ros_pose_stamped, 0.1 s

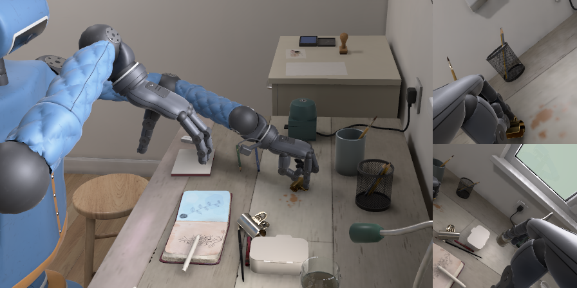R 513 -101 278, 0 0 -100, 100 0 0, 96, tips 17 -13 122, 29 106 124, 6 107 125, -18 107 121. L 739 255 18, 28 -1 -96, -96 0 -28, 0, tips 23 -44 81, 24 -48 124, 6 -43 75, -13 -41 67. Camera 770 -960 708, -18 88 -43, 98 18 -5
right_pose: {position: {x: 0.5135, y: -0.1006, z: 0.2778}, orientation: {x: -0.707, y: -0.707, z: 0.001, w: 0.001}}
right_gripper: {position: 0.0960}
right_thumb: {thumb_x: 0.0168, thumb_y: -0.0127, thumb_z: 0.1219}
right_index: {index_x: 0.0291, index_y: 0.1059, index_z: 0.1235}
right_middle: {middle_x: 0.0056, middle_y: 0.1070, middle_z: 0.1246}
right_ring: {ring_x: -0.0180, ring_y: 0.1068, ring_z: 0.1211}
left_pose: {position: {x: 0.7395, y: 0.2546, z: 0.0176}, orientation: {x: -0.700, y: 0.700, z: -0.103, w: 0.096}}
left_gripper: {position: 0.0000}
left_thumb: {thumb_x: 0.0233, thumb_y: -0.0441, thumb_z: 0.0806}
left_index: {index_x: 0.0235, index_y: -0.0476, index_z: 0.1240}
left_middle: {middle_x: 0.0056, middle_y: -0.0435, middle_z: 0.0754}
left_ring: {ring_x: -0.0131, ring_y: -0.0406, ring_z: 0.0670}

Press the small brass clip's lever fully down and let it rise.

right_pose: {position: {x: 0.5144, y: -0.1003, z: 0.2778}, orientation: {x: -0.707, y: -0.707, z: 0.001, w: 0.000}}
left_pose: {position: {x: 0.7385, y: 0.2549, z: 0.0156}, orientation: {x: -0.701, y: 0.701, z: -0.093, w: 0.092}}
left_thumb: {thumb_x: 0.0234, thumb_y: -0.0437, thumb_z: 0.0800}
left_index: {index_x: 0.0235, index_y: -0.0464, index_z: 0.1239}
left_middle: {middle_x: 0.0056, middle_y: -0.0436, middle_z: 0.0756}
left_ring: {ring_x: -0.0133, ring_y: -0.0404, ring_z: 0.0676}
